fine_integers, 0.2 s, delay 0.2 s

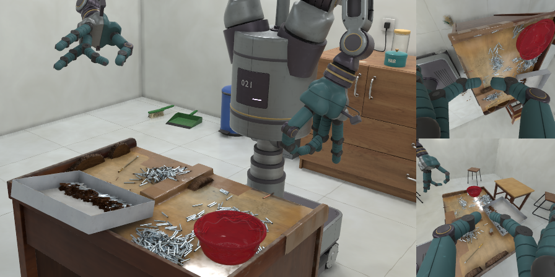R 692 -217 388, 43 82 -38, 89 -45 6, 21, tips 0 -27 232, 37 165 206, 0 23 234, -37 165 206. L 572 427 196, 27 -29 -92, 93 -14 33, 21, tips 0 27 208, 37 -164 206, 0 -23 210, -37 -162 209. Camera 1824 1072 757, -74 -57 -35, -62 78 3
69202,-21747,38767,-18819,-12172,-13075,2138,0,-2656,23174,3685,16473,20596,0,2311,23444,-3685,16473,20596,57161,42684,19596,21059,17347,353,2137,0,2692,20761,3685,-16434,20645,0,-2275,21034,-3685,-16155,20912

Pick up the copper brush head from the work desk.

69188,-21747,38779,-18809,-12180,-13083,2176,0,-2646,23184,3685,16397,20628,0,2393,23445,-3685,16397,20628,55889,40607,17708,19013,20857,-555,2174,0,2698,20742,3685,-16426,20654,0,-2329,21058,-3685,-16543,20567
